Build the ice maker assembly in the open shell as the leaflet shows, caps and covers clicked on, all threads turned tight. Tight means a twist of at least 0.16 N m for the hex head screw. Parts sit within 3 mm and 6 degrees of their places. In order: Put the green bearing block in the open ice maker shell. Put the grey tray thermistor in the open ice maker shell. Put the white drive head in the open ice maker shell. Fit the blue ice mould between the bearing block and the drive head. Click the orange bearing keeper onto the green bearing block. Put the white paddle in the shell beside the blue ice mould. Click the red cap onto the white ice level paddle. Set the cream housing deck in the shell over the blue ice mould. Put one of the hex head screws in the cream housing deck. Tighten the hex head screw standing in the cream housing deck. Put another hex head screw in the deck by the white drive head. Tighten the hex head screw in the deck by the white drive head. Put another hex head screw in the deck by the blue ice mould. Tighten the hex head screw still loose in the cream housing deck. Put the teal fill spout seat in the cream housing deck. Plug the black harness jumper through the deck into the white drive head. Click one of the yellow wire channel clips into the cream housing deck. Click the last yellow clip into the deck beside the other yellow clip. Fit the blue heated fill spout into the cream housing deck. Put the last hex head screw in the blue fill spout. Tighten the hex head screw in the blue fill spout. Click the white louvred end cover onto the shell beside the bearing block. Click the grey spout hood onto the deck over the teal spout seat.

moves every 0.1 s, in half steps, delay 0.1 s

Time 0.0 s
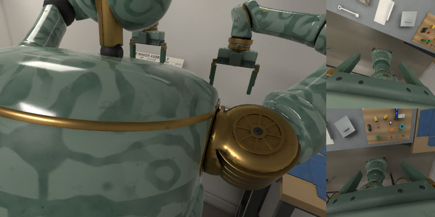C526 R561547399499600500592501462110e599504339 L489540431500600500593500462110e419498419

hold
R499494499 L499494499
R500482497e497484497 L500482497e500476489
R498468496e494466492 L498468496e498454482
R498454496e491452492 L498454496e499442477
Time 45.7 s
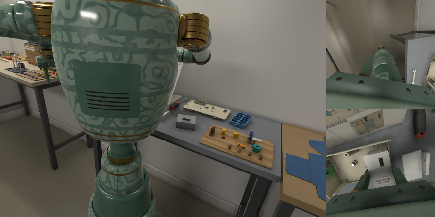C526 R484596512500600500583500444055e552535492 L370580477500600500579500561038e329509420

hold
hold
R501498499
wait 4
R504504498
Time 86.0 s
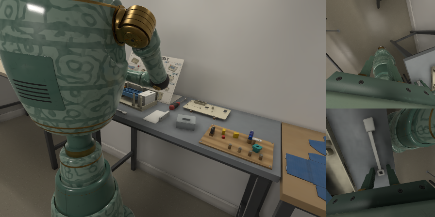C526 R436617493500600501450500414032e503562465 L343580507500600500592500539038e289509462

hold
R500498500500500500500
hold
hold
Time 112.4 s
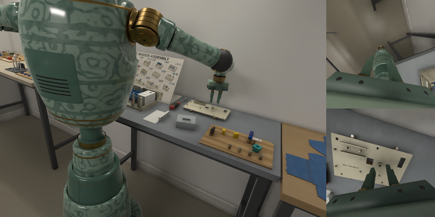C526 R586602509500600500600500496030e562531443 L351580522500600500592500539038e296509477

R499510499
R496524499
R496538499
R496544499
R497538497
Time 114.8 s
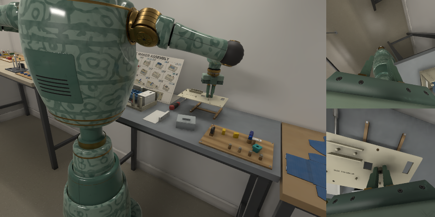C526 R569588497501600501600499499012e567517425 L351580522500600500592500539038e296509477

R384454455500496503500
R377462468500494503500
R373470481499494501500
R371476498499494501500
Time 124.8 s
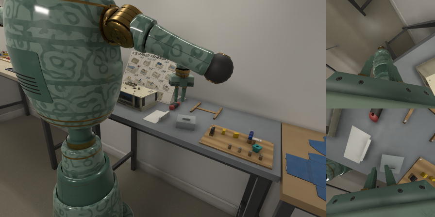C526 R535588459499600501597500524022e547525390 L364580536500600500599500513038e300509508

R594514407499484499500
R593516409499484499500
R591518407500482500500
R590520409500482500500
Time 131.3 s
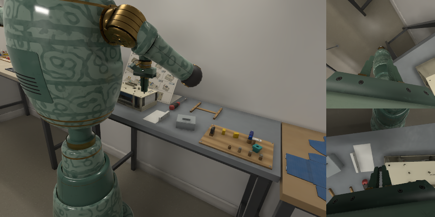C526 R478585491501600500404501528009e528549449 L364580537500600500599500513038e300509508

R393500578500432503500e409506596
R395500578500434503500
R404502572501438501500e405502567
R411506564501444501500e410500553
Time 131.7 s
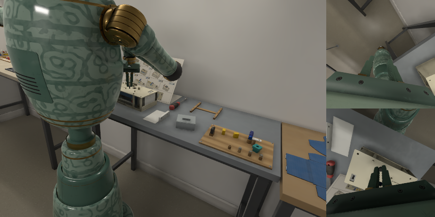C526 R454586509501600499404500473009e508550467 L364580537500600500599500513038e300509508

R423508557501450501500
R433508549502456504500
R444512540502464504500
R453514533501470501500
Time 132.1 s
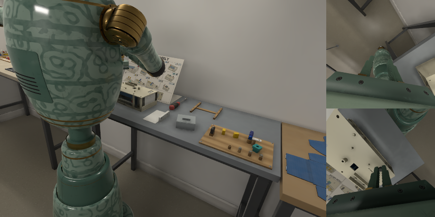C526 R440587519500600499416500446009e491550474 L364580537500600500599500513038e300509508

R470516524501480501500e464498510
R484514515501490501500e486496506
R495510506e497498503
hold
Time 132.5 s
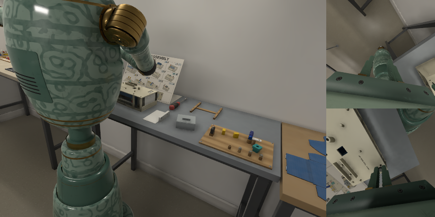C526 R434590524500600500424500435009e486549476 L364580537500600500599500513038e300509508

R503500500499500501500
hold
hold
hold
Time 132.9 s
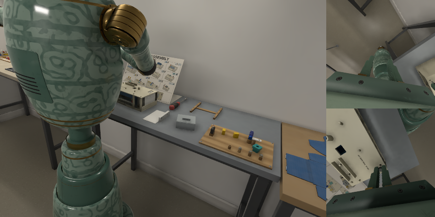C526 R434590524500600499424499435009e486549476 L364580537500600500599500513038e300509508

R499500499
hold
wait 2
R503508497
R501516496501500499500
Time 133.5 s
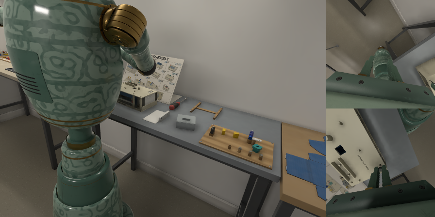C526 R434591524500600499424499435009e486550475 L364580537500600500599500513038e300509508

R501520496
R500516497
R500510500
hold
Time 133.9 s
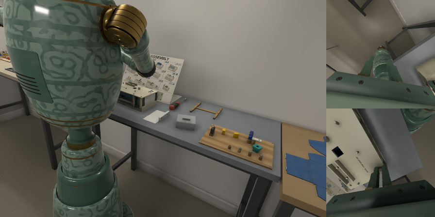C526 R435594523501600500424501435009e485551474 L364580536500600500599500513038e300509508

hold
hold
R497502500500548503500
R497502500501596501500
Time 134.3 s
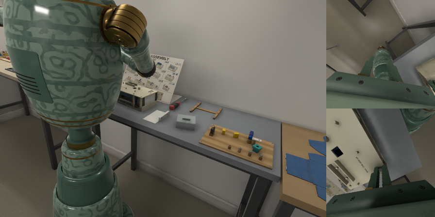C526 R435594523500600500417500444009e486551474 L364580536500600500599500513038e300509508

R497502500501618501500e503498500
R497502500501620501500
R497502500501622501500
R497502500501622501500
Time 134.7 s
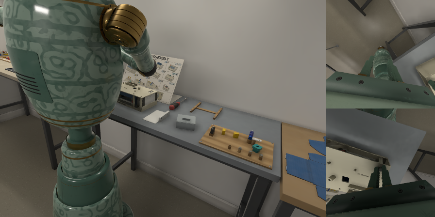C526 R435594523500600500407500536009e487550475 L364580536500600500599500513038e300509508

R497502500501622501500e504498501
R497502500501622501500
R497502500501622501500
R497502500501620501500
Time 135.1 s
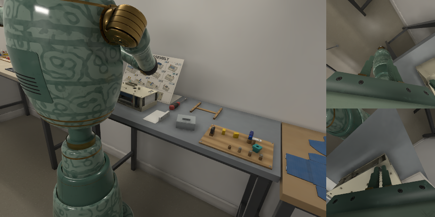C526 R435594523500600500457500590009e488548476 L364580536500600500599500513038e300509508

R497502500500622500500
R497502500500622500500e503496503
R497502500501622501500
R497502500501622501500
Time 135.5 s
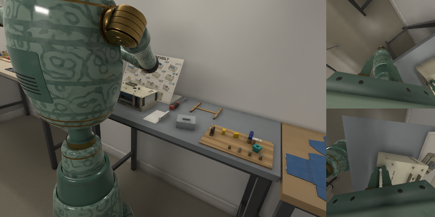C526 R435594523500600500541500591009e489546477 L364580536500600500599500513038e300509508

R497502500501622501500
R497502500501622501500e504492501
R499502501501620501500
R500502500501620501500
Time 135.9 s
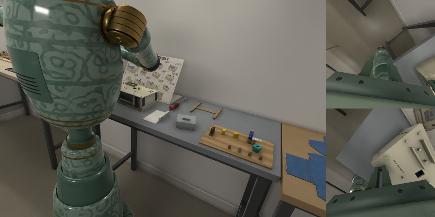C526 R435594523500600500598500518009e490544478 L364580536500600500599500513038e300509508

R500502500501622501500
R500502500500622500500e504492504
R500502500500622500500
R500502500501614499500
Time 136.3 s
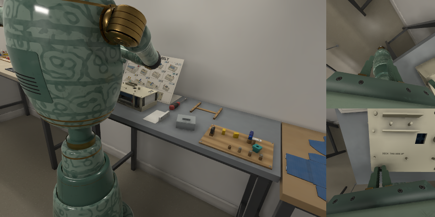C526 R435594523500600499584500446009e491542479 L364580536500600500599500513038e300509508

R500502500501574499500
R500502500500530500500
hold
hold
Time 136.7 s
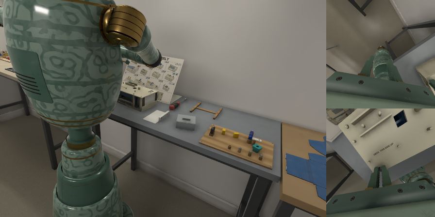C526 R435594523500600499562500422009e492540480 L364580536500600500599500513038e300509508

R500502500500500500510
hold
hold
hold
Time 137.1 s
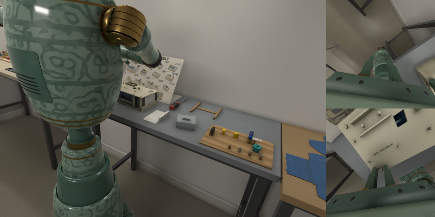C526 R435594523500600499562499422019e492540480 L364580537500600500599500513038e300509508

R499498499500474500500
R499498499500428500500e497512494
R500498500500392500500
R500498500500380500500
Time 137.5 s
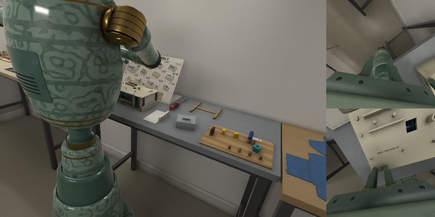C526 R435594523500600500594500465019e491542479 L364580537500600500599500513038e300509508

R500498500500378500500
R499500499500378500500e494516492
R500500497500380500500
R499500499500380500500
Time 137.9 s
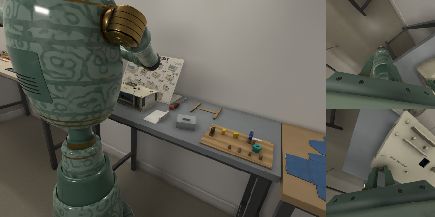C526 R434594523500600500587500549019e490545478 L364580537500600500599500513038e300509508

R501498501499378499500e491512495
R500500500499378499500
R499500499500378500500
R500500497500378500500
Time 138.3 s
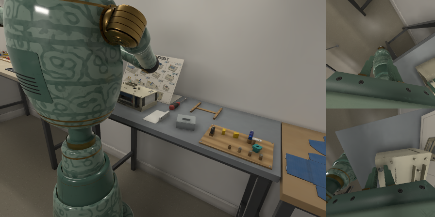C526 R434594523500600500528500596019e489547477 L364580537500600500599500513038e300509508

R501498499500378500500e494510495
R500498500500378500500
R500498500500380500500
R500500500500380500500e494510495
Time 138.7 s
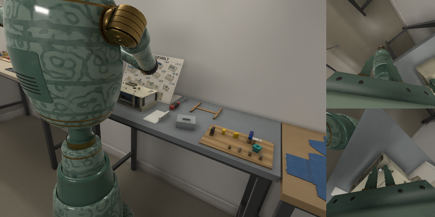C526 R434594523500600500445500583019e488548476 L364580537500600500599500513038e300509508

R500500500500378500500
R501500499500378500500
R501498499500380500500e494510495
R500498500500380500500
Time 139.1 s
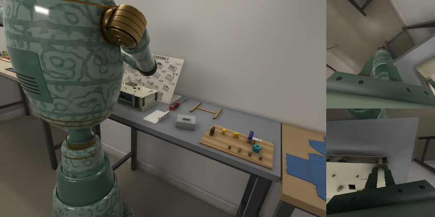C526 R435594523500600500401500512019e487550475 L364580537500600500599500513038e300509508

R499500499500378500500
R499500499500378500500
R500498500500378500500e494508495
R500498500500378500500
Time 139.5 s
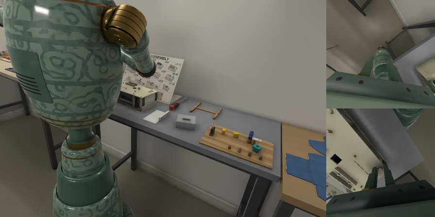C526 R434594523500600500427500431019e485552474 L364580537500600500599500513038e300509508

R500500500500404500481
R500500500500452500500
R501500499500486500500
hold
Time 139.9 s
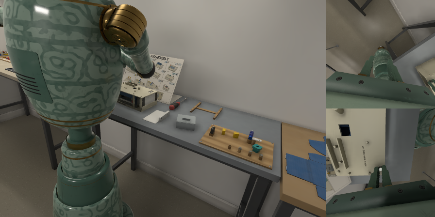C526 R434594523500600500464500407009e485552474 L364580537500600500599500513038e300509508

R501500499500526500500
R500500500500574500500e500500500
R501500499500608500500
R501500499500620500500
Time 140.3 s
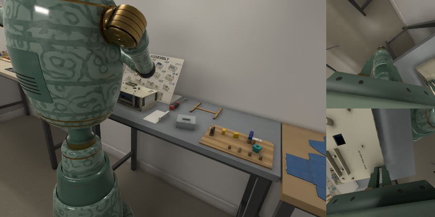C526 R434594523500600500427500431009e485552474 L364580537500600500599500513038e300509508

R500500497500622500500
R500500497500622500500e503494503
R500500497500620500500
R499500499500622500500
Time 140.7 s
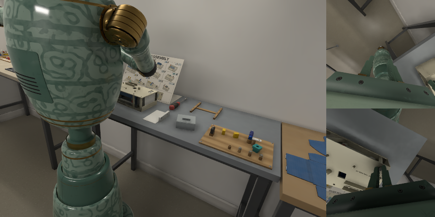C526 R435594524500600500401500512009e486550475 L364580537500600500599500513038e300509508

R497500497500622500500
R497500497501622501500e503496503
R497500497501620501500
R497500497500622500500
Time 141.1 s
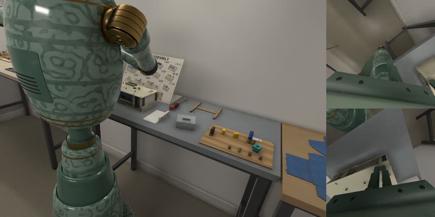C526 R435594523500600500445500584009e488549476 L364580537500600500599500513038e300509508

R496500499500622500500
R496500499501622501500e503496503
R496500499501620501500
R497500500501620501500
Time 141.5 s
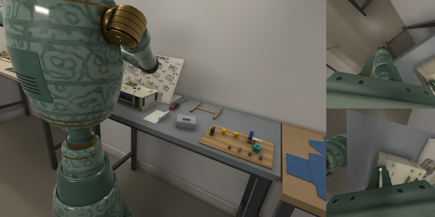C526 R435594523501600500529500596009e489547477 L364580536500600500599500513038e300509508

R496500502501622501500
R496500502501622501500e503494503
R496500502501622501500
R497500503501620501500
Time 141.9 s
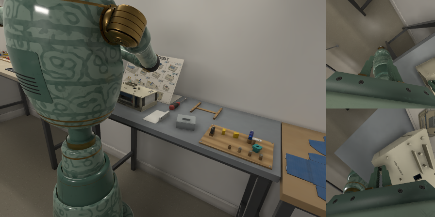C526 R435594523500600499596500529009e490545478 L364580536500600500599500513038e300509508

R499500501501620501500
R499500501503622500500e506492503
R500500503503622500500
R500500503503622500500
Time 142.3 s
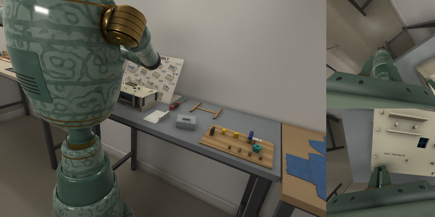C526 R434594523500600500589500455009e491542479 L364580536500600500599500513038e300509508

R500500503501596501500
R501500501500550500500
R501500501
hold
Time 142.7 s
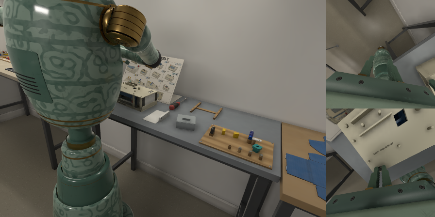C526 R434594523500600499562500421009e491541480 L364580536500600500599500513038e300509508

hold
R501500501503500500510
hold
R501500501500498500500
hold
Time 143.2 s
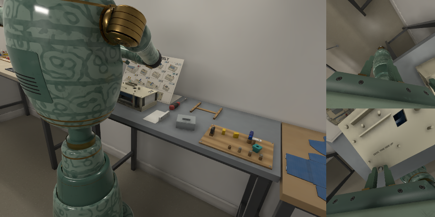C526 R434594523500600500562500421019e492541479 L364580537500600500599500513038e300509508

R499498499500474500500
R499498499500428500500e496512496
R500500500500392500500
R501500499500380500500
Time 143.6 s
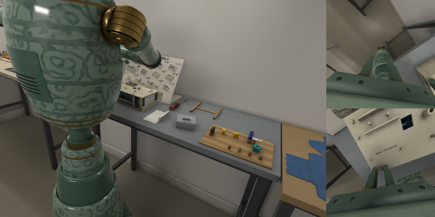C526 R434594523500600500584500446019e491543479 L364580537500600500599500513038e300509508

R500498500500380500500
R499500499500378500500e491514492
R499500499500378500500
R500500500501378499500
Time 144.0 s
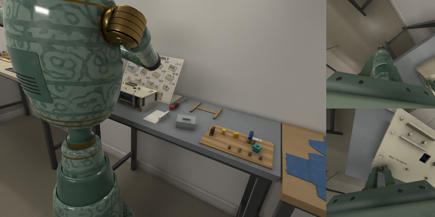C526 R434594523499600500595501530019e490545477 L364580537500600500599500513038e300509508

R501500499501378499500e493512496
R499500499499378499500
R500498500499380499500
R500498500500380500500e494512495
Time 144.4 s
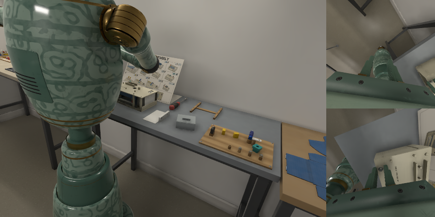C526 R434594523500600500539500592019e489547477 L364580537500600500599500513038e300509508

R501500499500378500500
R500500497500378500500
R500498500500378500500
R500500500500380500500e493510493
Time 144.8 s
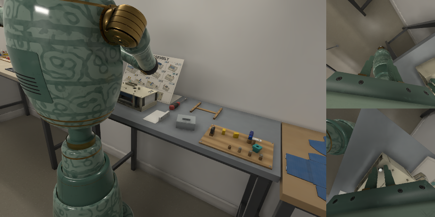C526 R434594523500600500454500589019e488548476 L364580537500600500599500513038e300509508

R500500500500380500500
R500500500500378500500
R500498500500378500500e494510495
R500498497500378500500
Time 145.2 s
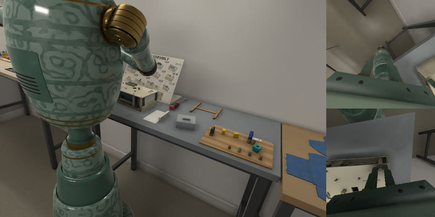C526 R434594523500600500401500511019e486550475 L364580537500600500599500513038e300509508

R500500497500380500500
R500500500500378500500
R500500500500378500500e494508495
R500498500500378500500
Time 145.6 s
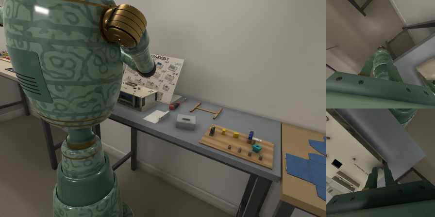C526 R434594523500600500420500439019e485552474 L364580536500600500599500513038e300509508

R500498500500406500481
R500498500500452500500
hold
hold
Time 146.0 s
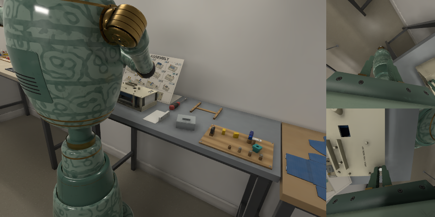C526 R434594523500600500463500407009e485552474 L364580536500600500599500513038e300509508

R500500500500526500500
R500500500501572501500e501502499
R500500500501608501500
R499500499500620500500
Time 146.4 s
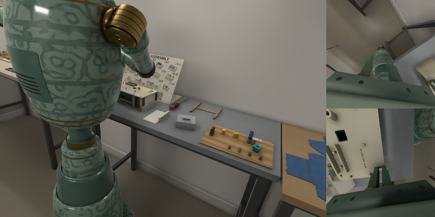C526 R434594523499600500435500424009e485552474 L364580536500600500599500513038e300509508

R499500499500622500500
R500500497500622500500e504496501
R499500499500620500500
R499500499500620500500
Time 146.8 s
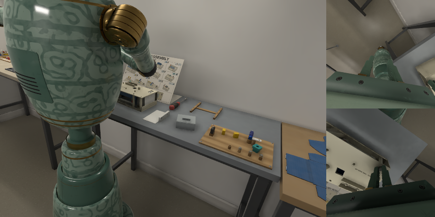C526 R435594523500600500400500501009e486550475 L364580537500600500599500513038e300509508

R499500499500622500500
R499500499501622501500e504498501
R499500499501622501500
R499500499501622501500
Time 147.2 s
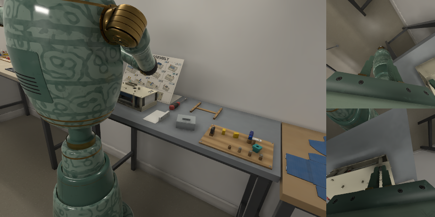C526 R435594523500600500445500584009e488549475 L364580537500600500599500513038e300509508

R499500499500622500500
R497500500500622500500
R497500500500620500500e503496503
R497500500501620501500
